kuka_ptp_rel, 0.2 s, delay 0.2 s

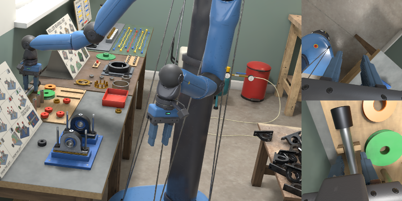R joints 52 27 53 0 -81 86, 389 -614 38, 0 0 -100, -66 75 0, 37. L joints 10 -4 120 0 -108 -119, 419 277 179, 14 2 -99, 94 -32 12, 40. Torso joints 781. Base. Camera 1267 1032 832, -66 -63 -41, -72 69 9

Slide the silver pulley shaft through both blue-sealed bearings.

R: PTP_REL {A1 0.00, A2 0.20, A3 -0.56, A4 0.00, A5 0.34, A6 0.00}
L: PTP_REL {A1 -0.06, A2 0.03, A3 -0.03, A4 -0.03, A5 -0.01, A6 0.05}
